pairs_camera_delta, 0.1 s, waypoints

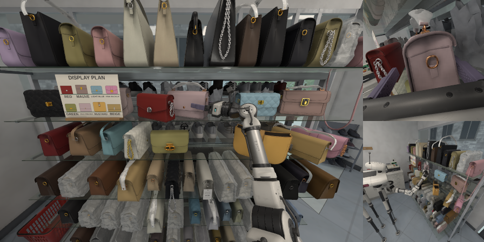R 92 -87 616, -81 -24 54, 59 -24 77, 110. Base. Head 0 17. Camera 1497, 0 -96 -29

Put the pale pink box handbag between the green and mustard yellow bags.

position x=-29 y=+2 z=-6 rotation rx=-0.3 ry=-3.6 rz=-1.8 | base forward=+0 left=+0 turn_left=+0.0 | head pan=+0.9 tilt=+0.0
